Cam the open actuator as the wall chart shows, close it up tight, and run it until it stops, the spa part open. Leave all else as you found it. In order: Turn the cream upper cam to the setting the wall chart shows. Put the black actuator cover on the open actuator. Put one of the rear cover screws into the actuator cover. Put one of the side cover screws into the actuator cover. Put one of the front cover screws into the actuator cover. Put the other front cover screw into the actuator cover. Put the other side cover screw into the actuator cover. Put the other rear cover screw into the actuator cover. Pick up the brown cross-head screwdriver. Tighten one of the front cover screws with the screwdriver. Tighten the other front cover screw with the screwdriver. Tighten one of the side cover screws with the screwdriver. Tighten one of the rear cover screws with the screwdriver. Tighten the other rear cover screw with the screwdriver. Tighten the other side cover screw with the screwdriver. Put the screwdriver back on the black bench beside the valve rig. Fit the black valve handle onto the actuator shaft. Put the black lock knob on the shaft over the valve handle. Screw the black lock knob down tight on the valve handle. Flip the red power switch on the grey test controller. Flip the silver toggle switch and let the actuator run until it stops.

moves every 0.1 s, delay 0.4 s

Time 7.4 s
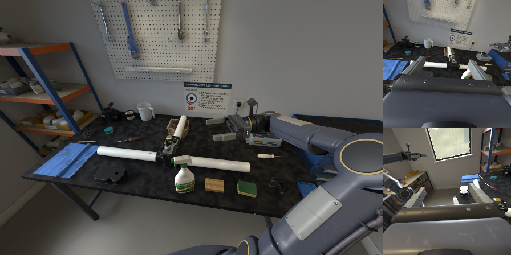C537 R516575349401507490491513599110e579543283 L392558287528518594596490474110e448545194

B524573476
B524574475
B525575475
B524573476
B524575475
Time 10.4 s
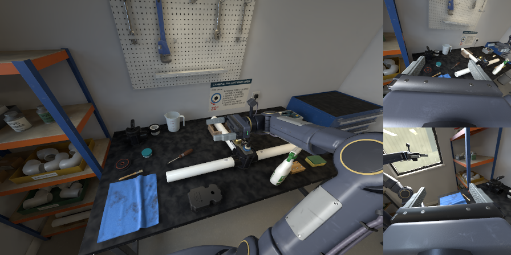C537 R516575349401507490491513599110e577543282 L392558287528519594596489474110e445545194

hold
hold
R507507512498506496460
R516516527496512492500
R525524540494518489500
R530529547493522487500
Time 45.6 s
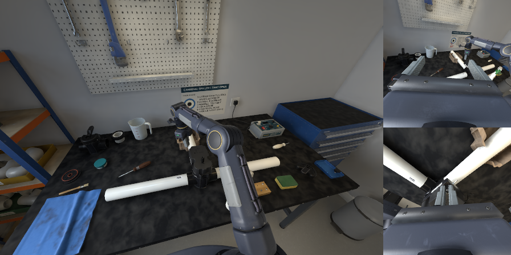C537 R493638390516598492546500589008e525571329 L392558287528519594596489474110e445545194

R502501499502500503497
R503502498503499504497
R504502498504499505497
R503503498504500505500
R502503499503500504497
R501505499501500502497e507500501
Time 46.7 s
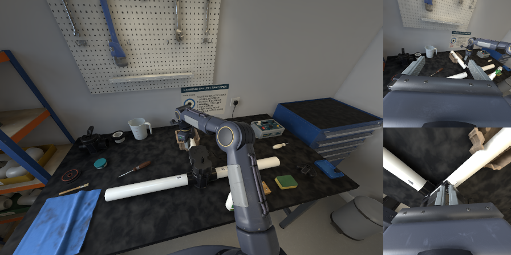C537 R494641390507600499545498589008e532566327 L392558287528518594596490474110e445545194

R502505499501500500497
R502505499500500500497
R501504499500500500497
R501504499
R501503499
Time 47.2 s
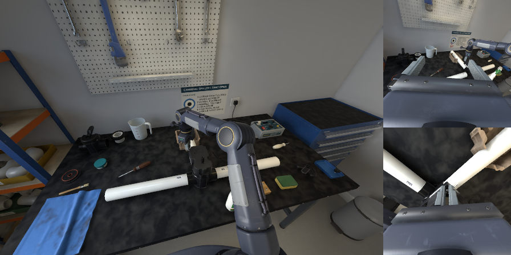C537 R494644390507600498545498589008e533567327 L392558287528519594596489474110e445545194

R501502499500500500497
R501502499
R501503499
R501502499500500500497
R501502499
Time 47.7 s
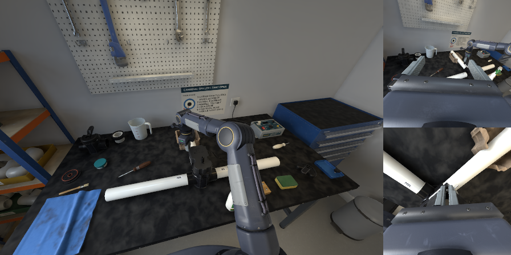C537 R494646390507600499545498589008e533567328 L392558287528519594596489474110e445545194

R501502499
R501499499
hold
hold
R501499499500500500497
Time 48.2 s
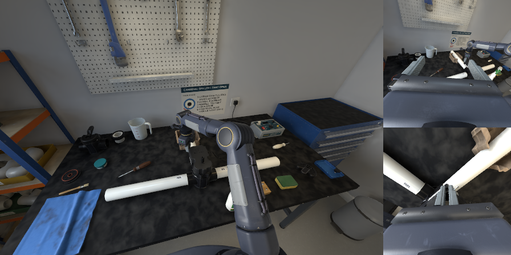C537 R494648390507600498545498589008e532568328 L392558287528519594596489474110e445545194

hold
hold
R501499499500500500510
R501499499500500500506
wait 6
R500499499
R498497499
R496487500
R495475501
R502463500
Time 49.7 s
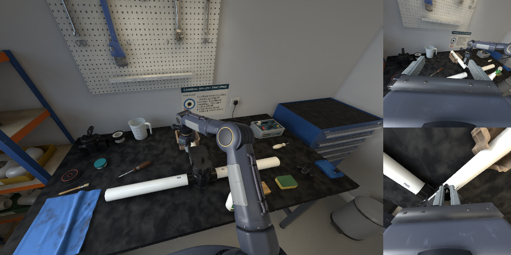C537 R494648390507600498545498589014e532568328 L392558287528519594596489474110e445545194

R513459496
R532470488
R548487482
R558498479
R557502479
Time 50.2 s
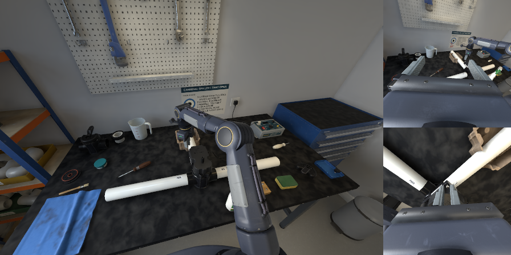C537 R495634390507600499545498589014e533564325 L392558287528519594596489474110e445545194

R556505479500499500500e537484478
R556509479500497500500e536487478
R556513479500495500500
R553516480499494500500
R553518480499493500500
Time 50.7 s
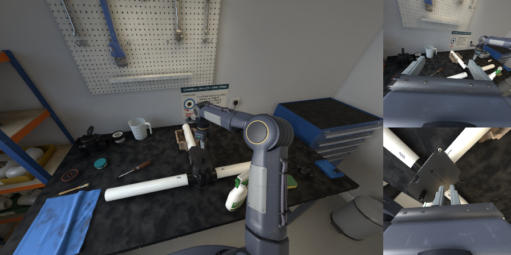C537 R518632381507600499545498589014e547553316 L392558287528518594596490474110e444545194

R554519480499493500500
R553518480500494500500
R552518480500494500500
R553518480500494500500
R552518481499494500500
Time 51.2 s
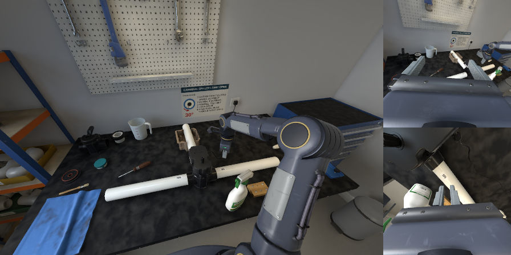C537 R550641369507600499534499594014e565548302 L392558287528519594596490474110e444545194

R553519480499493499500
R553519480500493499500
R552522480500493500500
R548526482500494500500e519510499
R532531488500496500500
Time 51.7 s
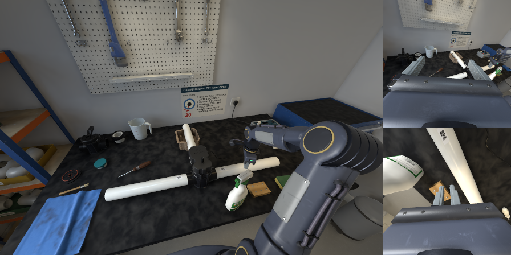C537 R574650360506600498524500597014e572547297 L392558287528518594596490474110e444545194

R518535493
R506532497
R501524499
R500512499
hold
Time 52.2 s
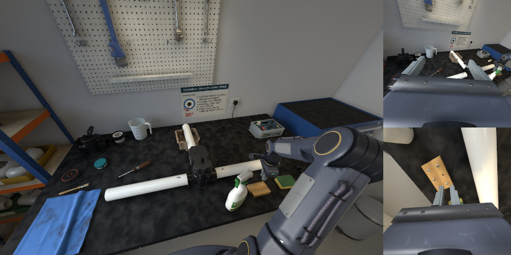C537 R597666351506600499514500599014e581552297 L392558287528518594596490474110e444545194

hold
hold
hold
hold
hold
hold
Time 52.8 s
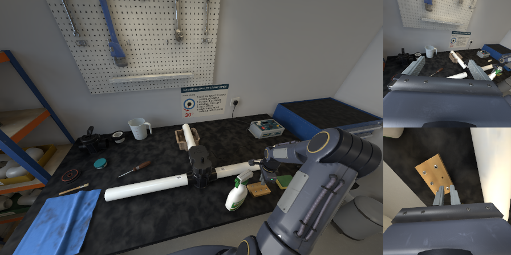C537 R597673351507600499514500599014e583555301 L392558287528519594596490474110e444545194

hold
R499503500500500500503
R499506500
R499508500
R500508500
R500507500
R500505500
R500502499
hold
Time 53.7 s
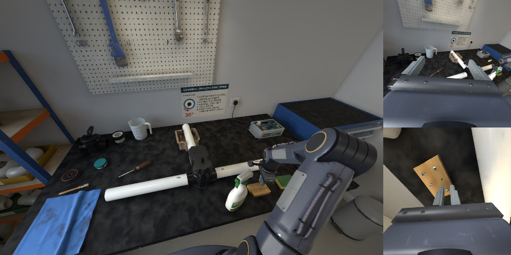C537 R597676351507600499514500599017e583557303 L392558287528519594596490474110e444545194

hold
hold
R500500500500499500492
hold
hold
R499499499500500500495
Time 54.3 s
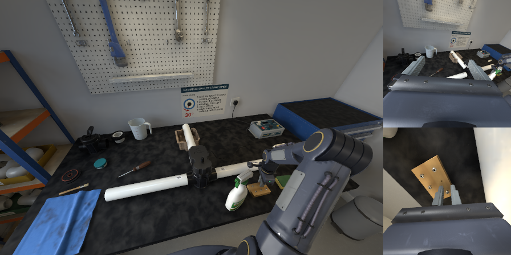C537 R597677351507600499514500599017e583558304 L392558287528519594596490474110e444545194

hold
R500499499500500499497
R500499499500500500497
R500499500500500500497
R500499500500501500497
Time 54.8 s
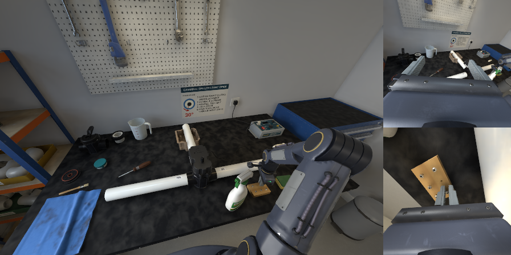C537 R597677351507600499514500599008e583558304 L392558287528519594596490474110e444545194

R500500499500500500497
R500500499500500500497
R500491499
R499477499
R495462502
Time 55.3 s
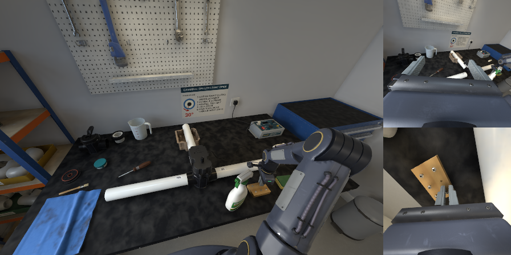C537 R597677351507600499514500599008e583558304 L392558287528519594596490474110e444545194

R487452507
R476451514
R463460521
R455468526
R452472527e489499508
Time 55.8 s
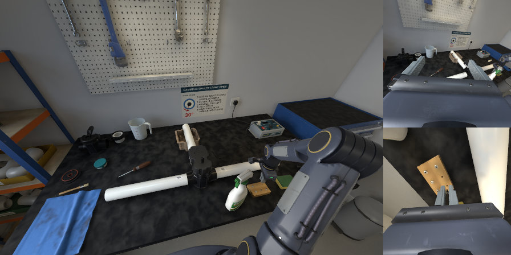C537 R596667352507600499514500599008e581554300 L392558287528519594596490474110e444545194

R450472524
R450472518500499498500
R448471513500498497500
R447471508500497495500
R447472504500496494500
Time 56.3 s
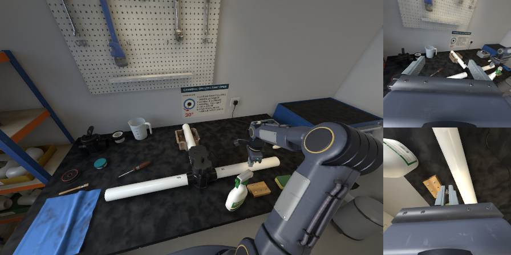C537 R573646365507600499514500599008e573548298 L392558287528519594596490474110e444545194

R447472501499496494500
R446472499499496494500
R445473498500497494500
R446477497500497495500
R443480495500497496500e474504513
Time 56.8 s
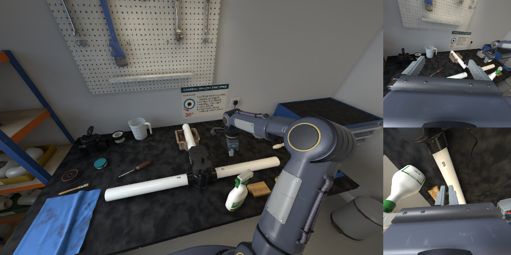C537 R549633370515599499509500600008e565546301 L392558287528519594596490474110e444545194

R443486492
R440492489
R445503487
R455516488
R471528492
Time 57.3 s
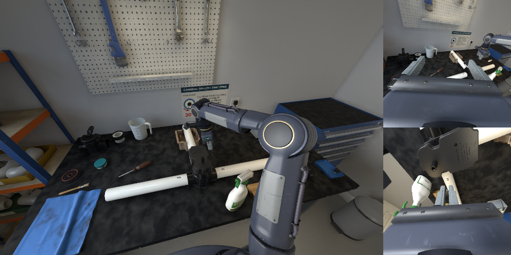C537 R519621369524597500504499600008e552547306 L392558287528519594596490474110e445545194

R488536496
R501536498
R505530499e502508510
R504522499
R503514499
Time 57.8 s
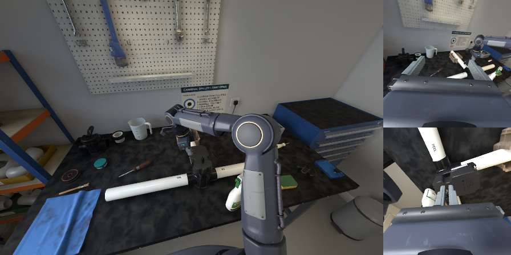C537 R496628364524597500504500600008e538550312 L392558287528519594596489474110e445545194

R502507499500500500500
hold
hold
hold
hold
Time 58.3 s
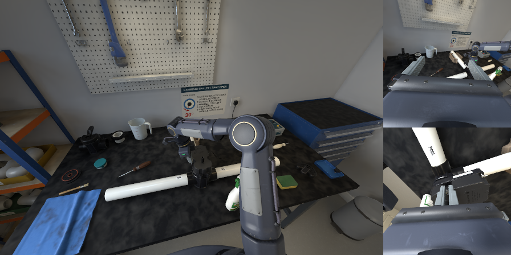C537 R498641364524597499504500600008e537553316 L392558287528519594596489474110e445545194

R501499499500500500497
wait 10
R502499499501500502500
R502499499502499506500
R502499499504499508500
R501500499504499508500
R501502499503500507500
R501503499
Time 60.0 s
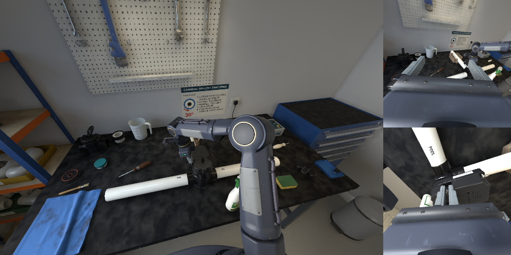C537 R498641364523597500504499600008e539553315 L392558287528519594596489474110e445545194

R501505499500500501500
R500505500
R501505500
R502505499
R502505499
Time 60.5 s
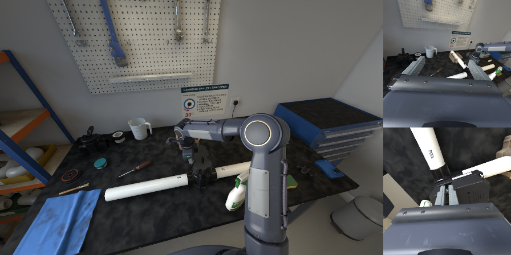C537 R498642364512599505503495600008e544551313 L392558287528518594596490474110e444545194

R502505500
R501504500
R501504500
R501504500
R501503500
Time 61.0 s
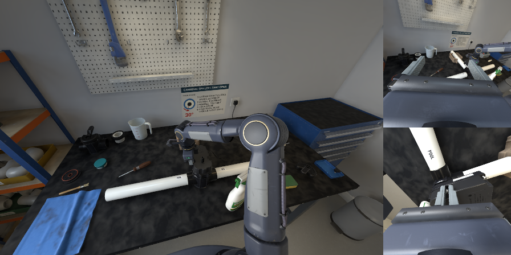C537 R498645364512599505503495600008e543552314 L392558287528519594596490474110e445545194

R501502500
R501502499
R501502499
R501502500
R501502500
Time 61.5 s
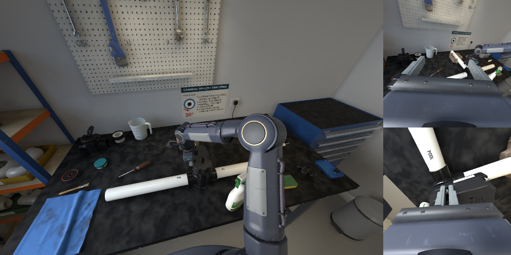C537 R498647364512599504503495600008e543552315 L392558287528518594596490474110e445545194

R501502500
R501503499500500500497
R501500500
hold
R501499499
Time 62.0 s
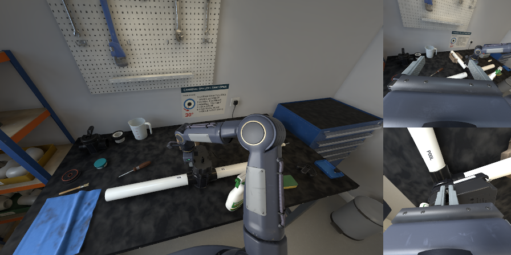C537 R499648364512599505503495600008e543552315 L392558287528518594596490474110e445545194

hold
hold
hold
R501500500500500500504
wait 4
R501500501
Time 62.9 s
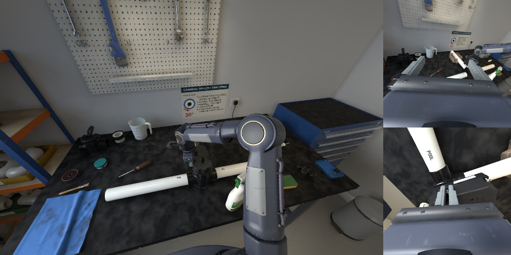C537 R499648364512599504503495600008e543552315 L392558287528518594596490474110e445545194

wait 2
R500499501
R499497501
R495486502
R492471502
R493452502
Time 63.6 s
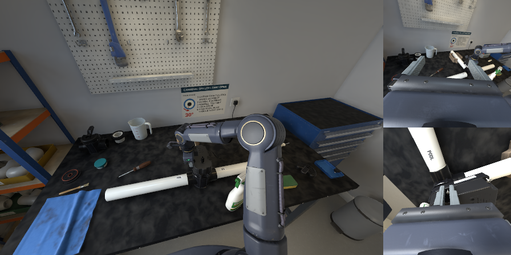C537 R499648364512599504503495600011e543552315 L392558287528518594596490474110e445545194

R501443502
R519450504
R538465507501500500500
R553482510
R557496510500498500500e529497489
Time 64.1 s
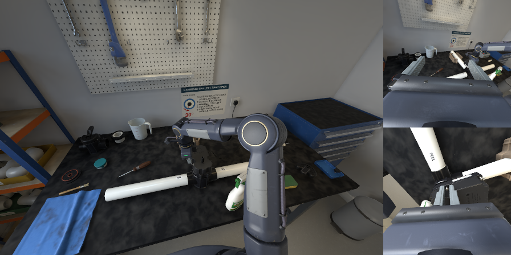C537 R496638364512599504503495600012e542550312 L392558287528519594596489474110e445545194

R553504509499490500500
R546507507499479499500
R536507504499469499500
R530507503499462499500
R530508503499459499500
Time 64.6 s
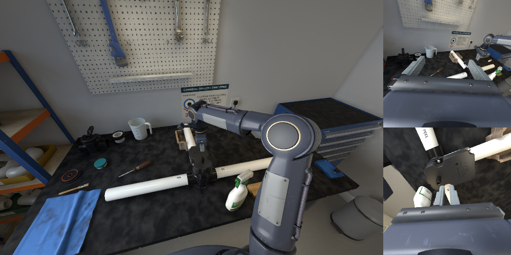C537 R515623368512599505502494600012e553545304 L392558287528518594596490474110e444545194

R530509502499458499500
R530510501499458499500
R530510501499457499500
R529510501499458499500
R529510501499458499500
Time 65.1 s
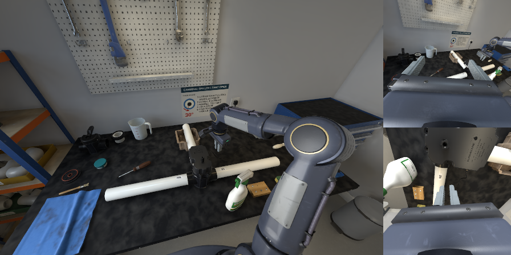C537 R535627371509599509448497586012e564545299 L392558287528518594596490474110e444545194

R530511501499458499500e518507498
R530511501499457499500
R530510501499458499500
R530510500498458499500
R529511499498458499500
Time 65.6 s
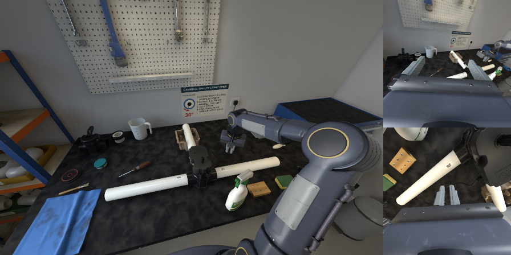C537 R550632372502599512404499527012e572546295 L392558287528519594596490474110e444545194

R528511497499458499500
R526511494499457499500
R524512491499459499500
R525515484499467499500
R527518474500475499500e514502486
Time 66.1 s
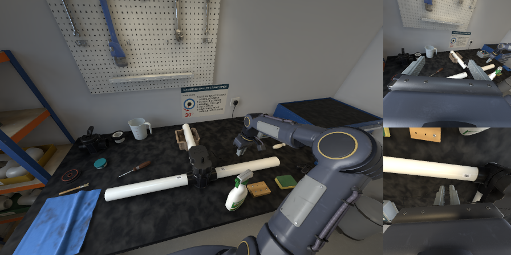C537 R566638372496600508412500453012e581551296 L392558287528519594596490474110e444545194

R524522461500487499500
R520525451500495500500
R515527446
R511529449
R508535463
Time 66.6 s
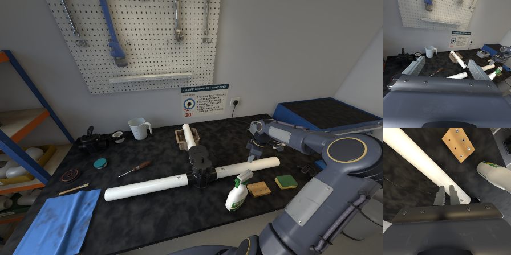C537 R581647363493600502460499409012e588554290 L392558287528519594596490474110e444545194

R505540478
R502535492
R500525498
R499513500
hold
